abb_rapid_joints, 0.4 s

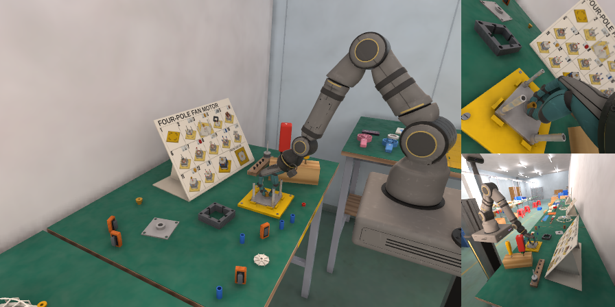R joints 17 35 13 127 5 -18 -14, 471 -4 37, 0 1 -100, 100 1 0, 8, tips 13 27 104, 20 49 106, 6 47 105. Torso joints 591. Base. Camera 150 857 577, 44 -81 -40, -88 -48 1
MoveAbsJ [17.0,35.1,13.4,127.2,5.4,-18.3,-14.3], vmax, fine, tool0;
g_MoveTo 7.9;
Set_thumb [13.2,27.4,104.3];
Set_index [19.9,49.1,105.6];
Set_middle [5.7,46.6,104.7];
Set_torso [591.0];
Set_base [0.0,0.0,0.0];

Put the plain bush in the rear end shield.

MoveAbsJ [16.9,35.3,13.4,127.2,5.4,-18.4,-14.3], vmax, fine, tool0;
g_MoveTo 5.6;
Set_thumb [13.2,27.8,104.4];
Set_index [20.0,48.8,105.8];
Set_middle [5.4,45.8,104.3];
